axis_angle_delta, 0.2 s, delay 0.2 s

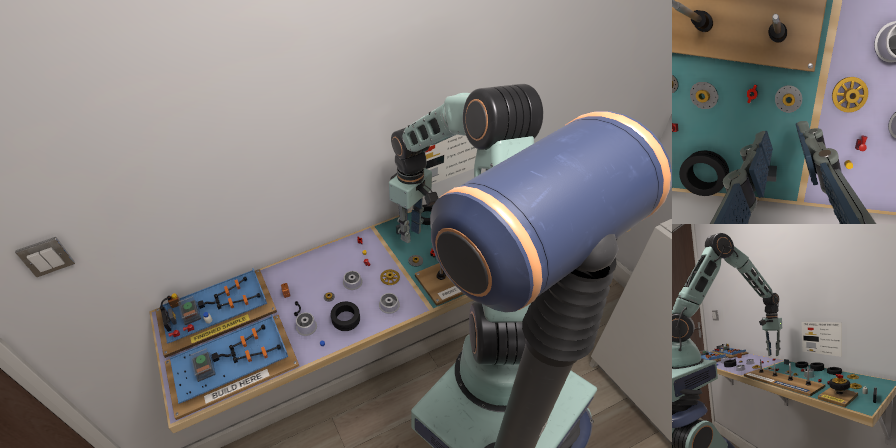R 423 -216 90, -1 1 -100, -5 100 1, 32. Base. Camera -161 465 1005, 57 -43 -70, -68 -72 -11

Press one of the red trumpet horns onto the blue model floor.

position: -0.9 -11.3 -0.7; rotation: -0.03 -0.01 -1.00 14.2; gripper: 3.1
